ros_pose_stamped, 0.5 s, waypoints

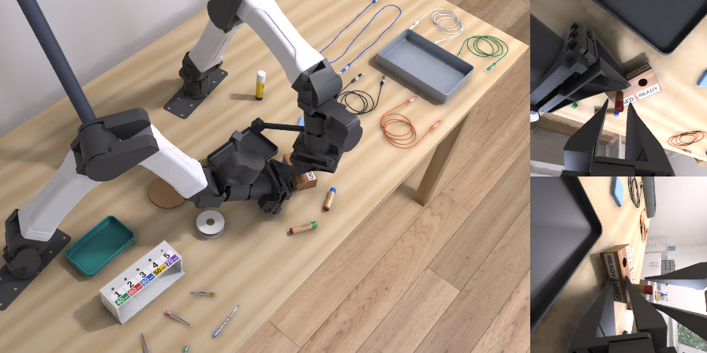R 390 189 24, 53 74 -42, 25 33 91, 23. L 417 191 67, 16 4 -99, -12 99 2, 32. Camera 718 -614 1159, -26 54 -80, 85 52 7
right_pose: {position: {x: 0.3897, y: 0.1892, z: 0.0243}, orientation: {x: 0.263, y: 0.800, z: 0.515, w: 0.161}}
right_gripper: {position: 0.0232}
left_pose: {position: {x: 0.4168, y: 0.1913, z: 0.0673}, orientation: {x: -0.060, y: 0.995, z: 0.016, w: 0.079}}
left_gripper: {position: 0.0323}

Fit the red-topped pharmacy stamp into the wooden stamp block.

right_pose: {position: {x: 0.3898, y: 0.1892, z: 0.0243}, orientation: {x: 0.262, y: 0.799, z: 0.516, w: 0.162}}
right_gripper: {position: 0.0228}
left_pose: {position: {x: 0.4178, y: 0.1911, z: 0.0549}, orientation: {x: -0.060, y: 0.995, z: 0.014, w: 0.081}}
left_gripper: {position: 0.0324}
